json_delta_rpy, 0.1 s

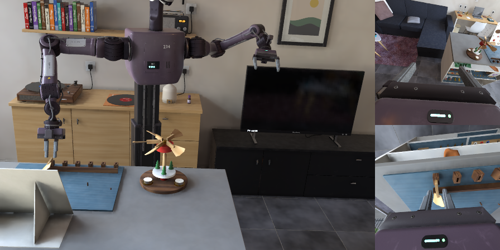R 346 -559 69, 34 -11 -93, 31 95 0, 26. L 273 551 421, 79 -30 -53, -32 -95 5, 110. Base. Camera 2029 -567 855, -87 34 -36, 34 94 5

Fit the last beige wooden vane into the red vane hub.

{"right": {"position": {"x": 0.2, "y": -0.6, "z": -7.2}}, "left": {"position": {"x": 0.4, "y": -0.3, "z": 0.0}}}
